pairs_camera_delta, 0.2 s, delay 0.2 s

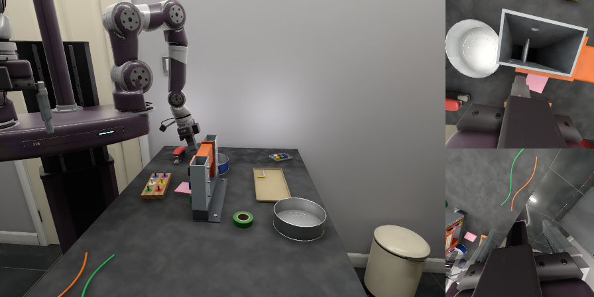R -383 -33 477, 1 94 35, -82 20 -53, 94. L -110 18 1026, 26 91 31, -10 35 -93, 0. Base. Camera 501, -1 -94 -35

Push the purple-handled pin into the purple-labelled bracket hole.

R: position x=+0 y=+0 z=+0 | L: position x=+16 y=+1 z=-1 grip=+1 | base forward=+0 left=+0 turn_left=+0.0
